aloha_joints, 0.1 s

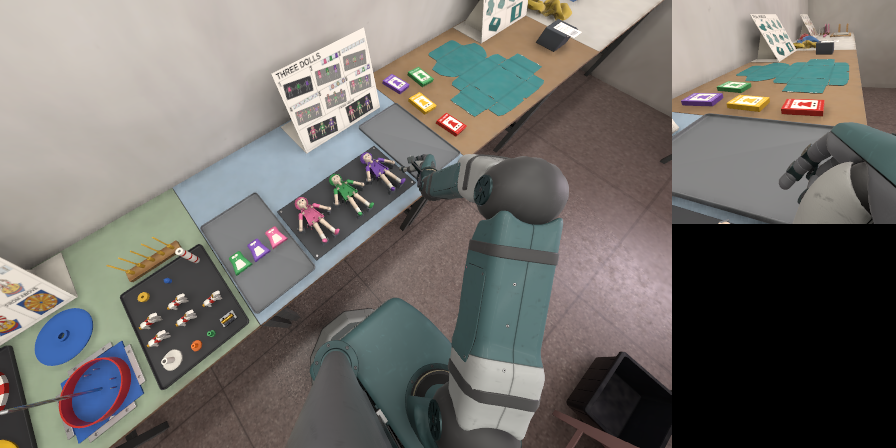R joints -45 55 97 -26 59, 523 509 886, -3 70 -72, 100 3 -2, 34, tips 15 13 124, 15 80 125, 7 44 74. Torso joints 673. Base. Head 53 66. Camera -23 221 1601, 24 33 -91, 80 -60 0
[-0.780, 0.953, 1.693, -0.453, 1.028, 0.35, 0.015, 0.013, 0.124, 0.015, 0.080, 0.125, 0.007, 0.044, 0.074, 0.673, 0.000, 0.000, 0.000, 0.930, 1.151]

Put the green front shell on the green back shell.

[-0.781, 0.952, 1.695, -0.455, 1.028, 0.36, 0.015, 0.013, 0.124, 0.015, 0.080, 0.125, 0.007, 0.044, 0.074, 0.673, -0.041, 0.000, -0.004, 0.929, 1.150]
